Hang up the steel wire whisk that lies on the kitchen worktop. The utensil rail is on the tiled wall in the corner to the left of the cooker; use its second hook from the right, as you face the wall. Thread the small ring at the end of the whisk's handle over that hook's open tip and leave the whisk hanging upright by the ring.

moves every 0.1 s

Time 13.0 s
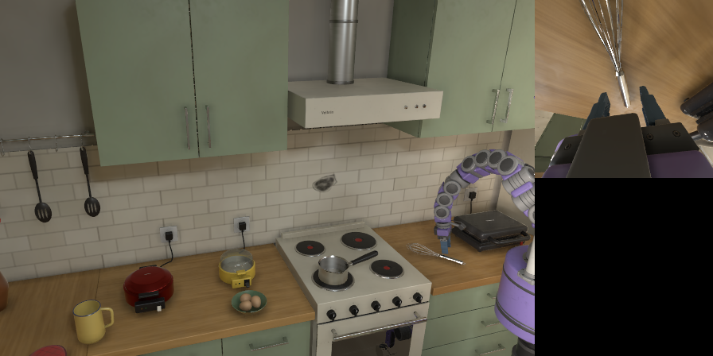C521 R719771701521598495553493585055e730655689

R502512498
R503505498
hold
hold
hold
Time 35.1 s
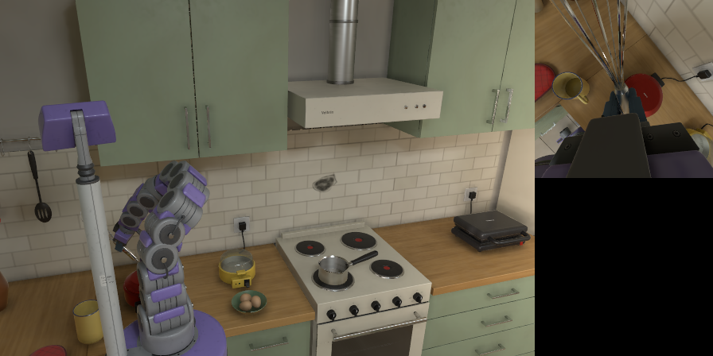C521 R351705605452580536525474593019e425619562

R461460506506486522500e524519509
R461459506509486522500e513515509
R459458507513488520500e500507508
R459457508515490518500e491502507
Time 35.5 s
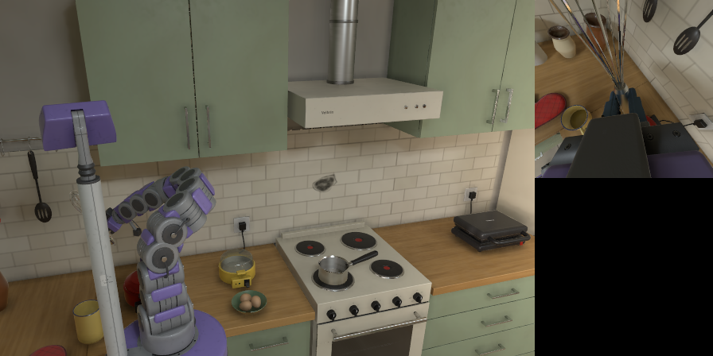C521 R333688608425557533516466593019e431625565

R462459508517492514500e477487503
R465461509518495511500e464474497
R465462509519497507500e453468490
R465463510521498504500e450471486
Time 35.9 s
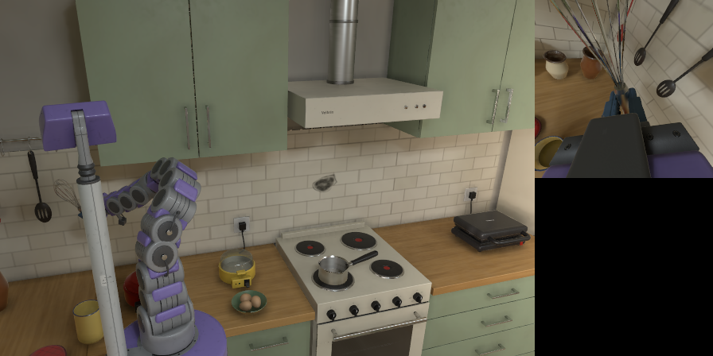C521 R317672613416537540514445582019e417617565

R466462511522500500500e450475483
R467462511523501497500e449477479
R467462511523502495500e444478473
R467461513524503493500
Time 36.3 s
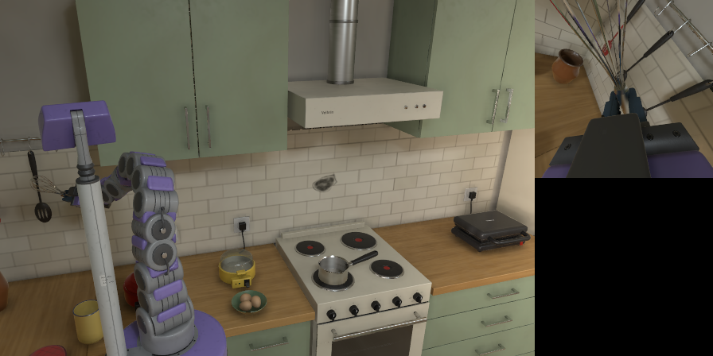C521 R302657619419527551510420559019e396607556

R467461513524503492500
R466461513524503491500
R466461516525503491500
R467462517526502491500
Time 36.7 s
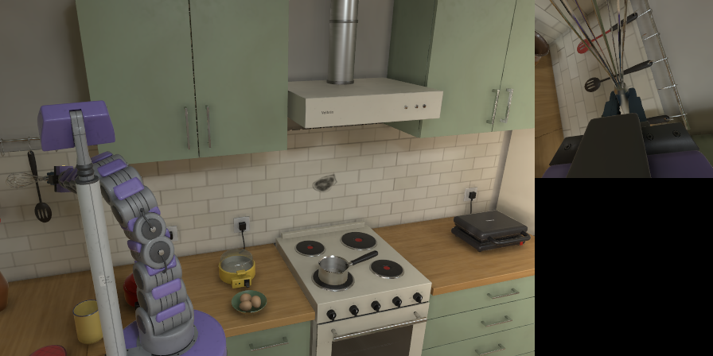C521 R287641627424518563499404526019e372604545

R470464517526500493500
R473466517526499496500
R477473518523498498500
R482480517518498500500
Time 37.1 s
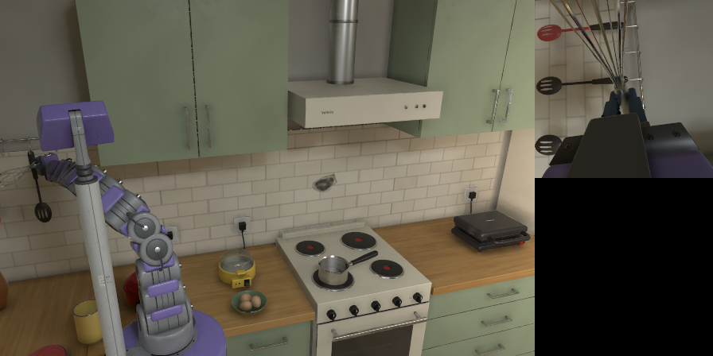C521 R274628635424501565492401492019e358612545

R489484514512498501500
R495491509
R500495505502499500500
R502497502501500500500
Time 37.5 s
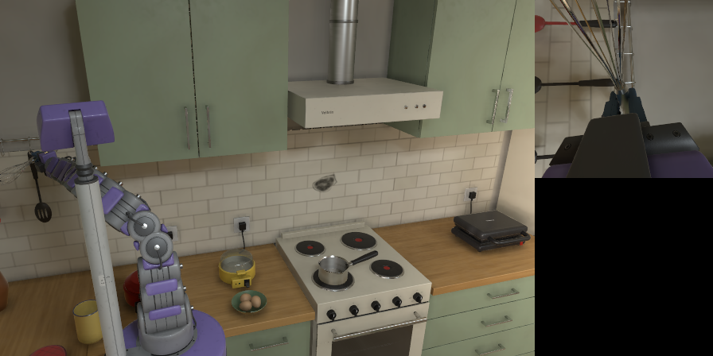C521 R272625639423495563493402484019e356617551

hold
hold
hold
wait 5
R503498498
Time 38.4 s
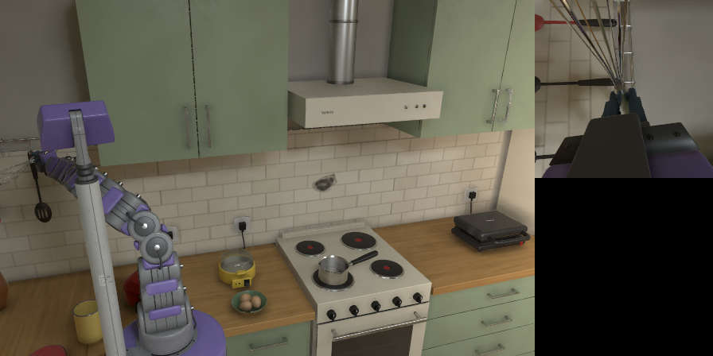C521 R272625639423495563493402484019e356617551

hold
hold
hold
R501498502
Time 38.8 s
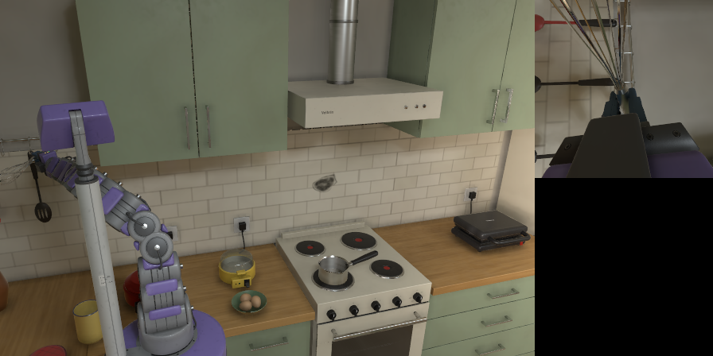C521 R272625639423495563493402484019e356617550

R500498505
R499500510
R498500514
R499500515
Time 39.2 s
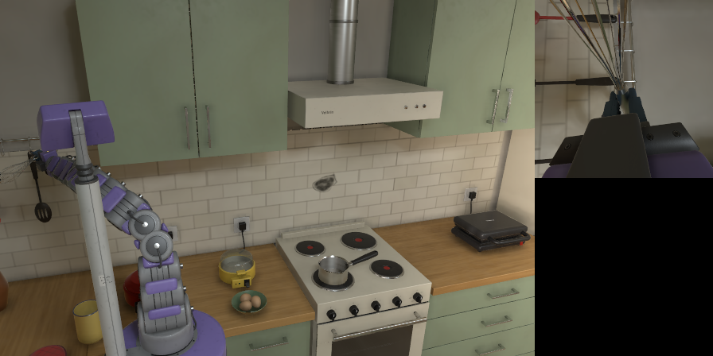C521 R270626644423495563493402484019e356618556

R500501514
R500501508
R500502503
R501503500
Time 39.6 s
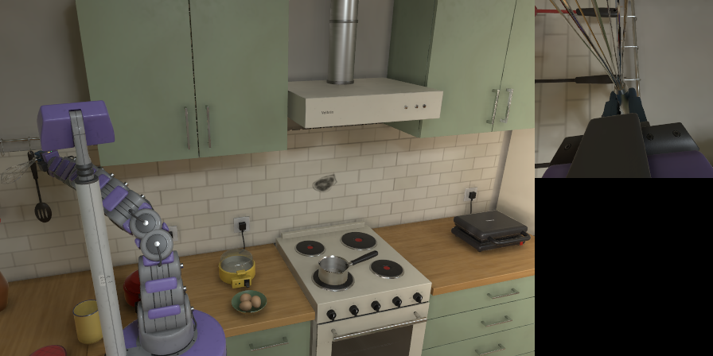C521 R270628648423495563493402484019e356621561

R502503500
R502505500
R502506499501500500500
R502508499505500498500
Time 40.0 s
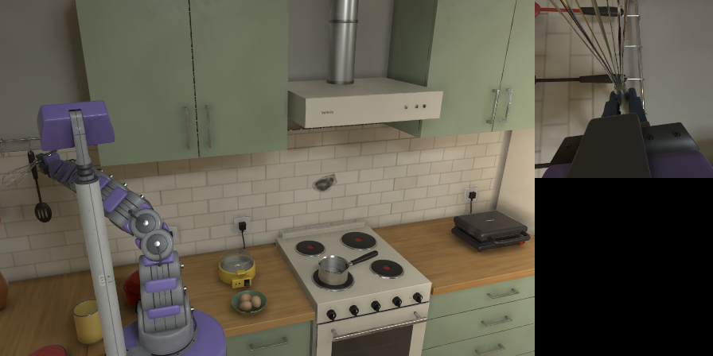C521 R270631648423495563492402482019e355623561

R502508500508500496500
R503509502511500495500
R503510502513501494500
R503510503515501493500
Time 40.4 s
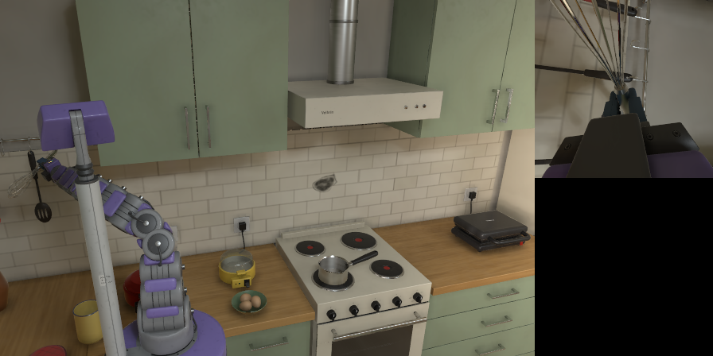C521 R270636649423490563484408465019e355629562

R503509504516501493500
R504510506515500493500
R504510506515500493500
R505509506515501493500
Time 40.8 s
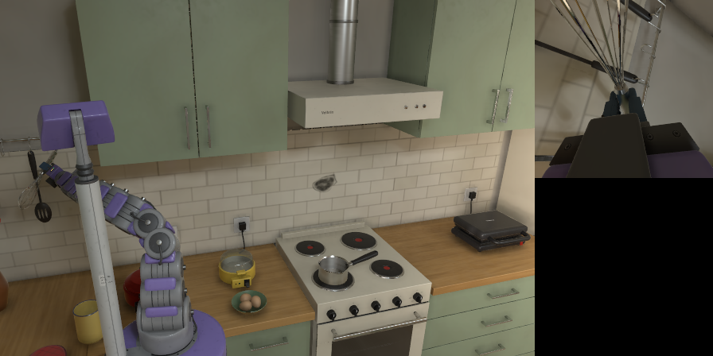C521 R271641652422484560474421445019e355635566

R505509507516501493500
R505507507516501493500
R505507507515500493500
R506507508515500493500
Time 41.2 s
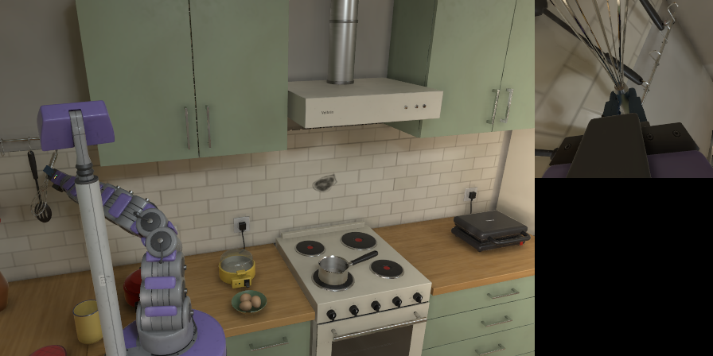C521 R272645656420480557465439429019e357640572

R506506509515501493500
R505504509516501494500
R505504509516500494500
R506504511515500493500
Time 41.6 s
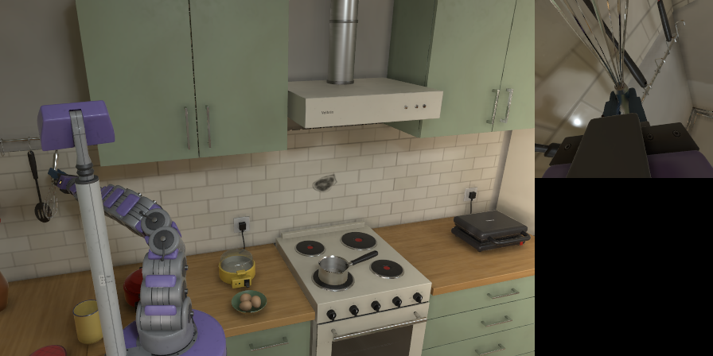C521 R274648661418475552459462417019e361646581

R506503511515501493500
R506502511515501493500
R506502511513500494500
R505500508510500495500
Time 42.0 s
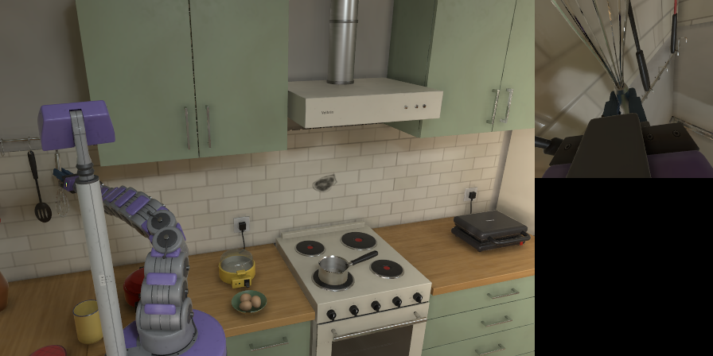C521 R276650666416473547455484412019e366651590

R504500504506500497500
R503499501503500499500
hold
hold
hold
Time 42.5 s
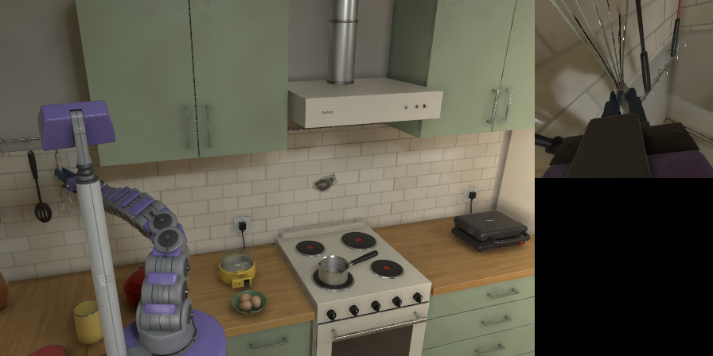C521 R276650667416473546455489411019e368653593

R502498499500500500500
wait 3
R502498499500500500500
hold
hold
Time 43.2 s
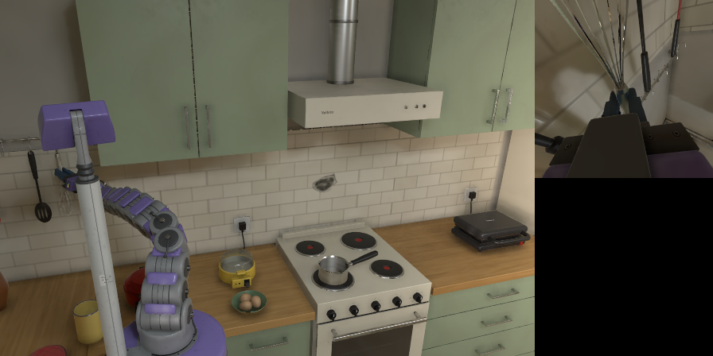C521 R276650667415473546455490411019e368653593

hold
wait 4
R502498499500500500531
hold
hold
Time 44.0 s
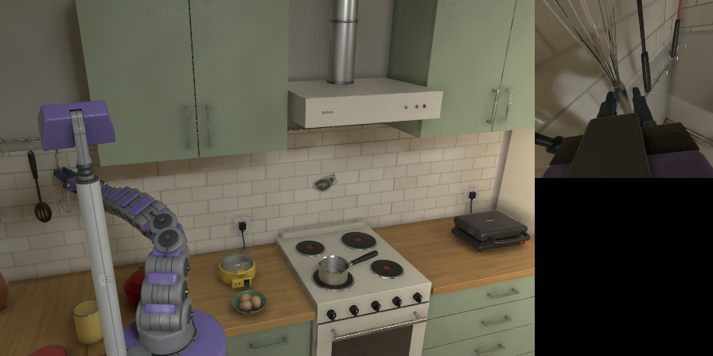C521 R276650667415473546455490411036e368653593

hold
hold
hold
hold
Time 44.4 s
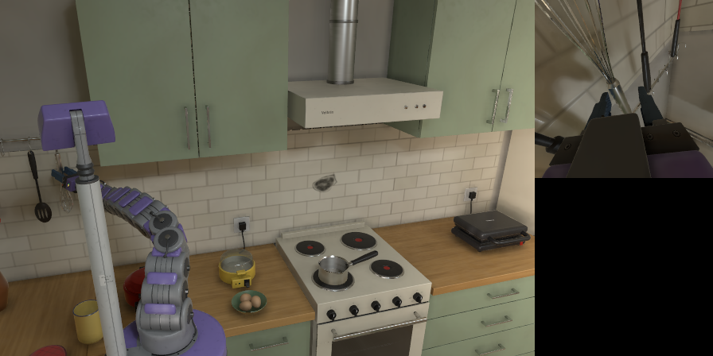C521 R276650667415473546455490411050e368653593

R504500496
R508503494499500501500
R514508490
R520514487
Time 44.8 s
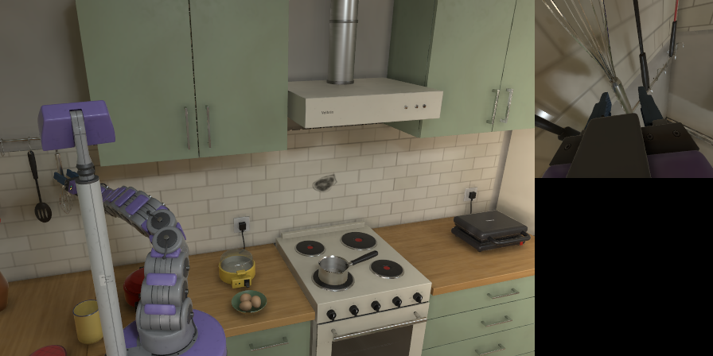C521 R280653664416473546455488411050e367651590

R521515480498501501500
R521515473495501503505
R518512467493502505500
R515512465492502505508
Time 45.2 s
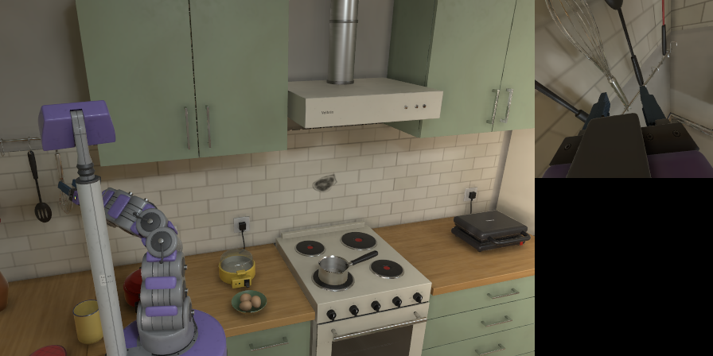C521 R289660652418473551454479414059e361648574

R514511464491503506500
R515510463490503507500
R512507467492502506500
R508506478494502504500
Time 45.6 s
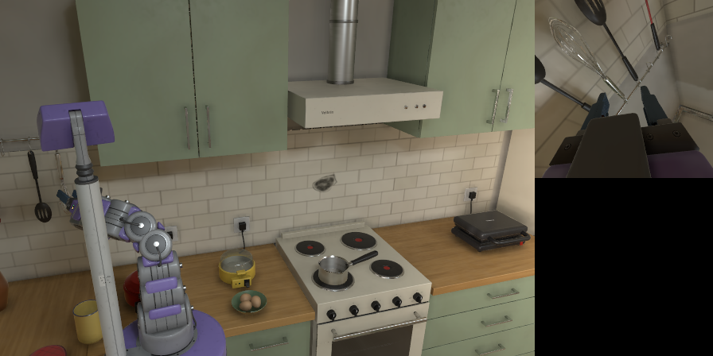C521 R294664638422473557453465419059e353648555

R504504489
R501501495499500501500
hold
hold
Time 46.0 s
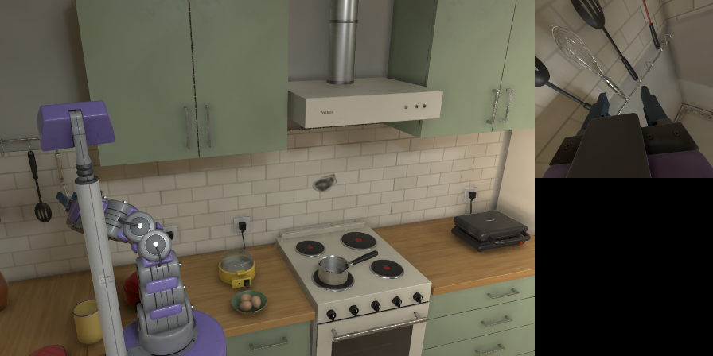C521 R295665636423473558453463420059e351648552

hold
hold
hold
hold
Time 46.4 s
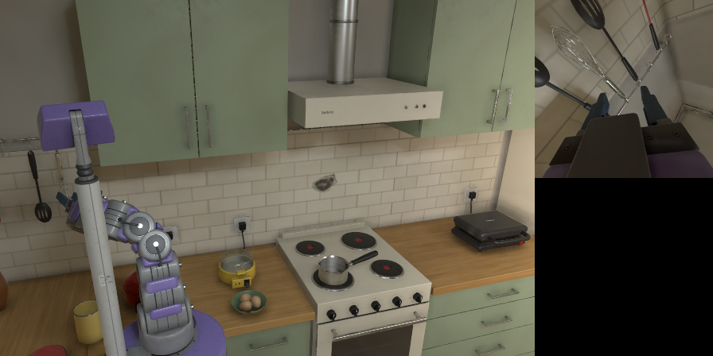C521 R295665636423473558453463420059e351648552

hold
hold
hold
hold
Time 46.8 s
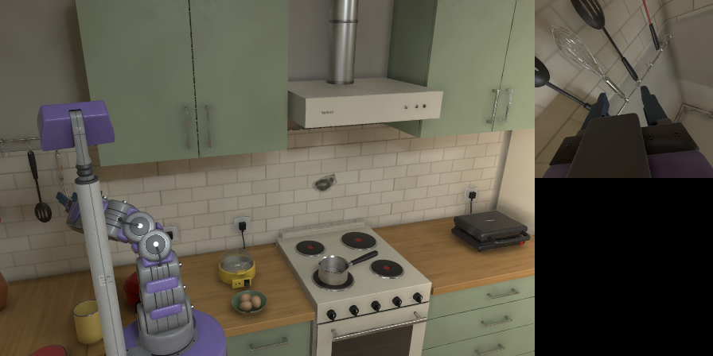C521 R295665636423473558453463420059e351648552

done
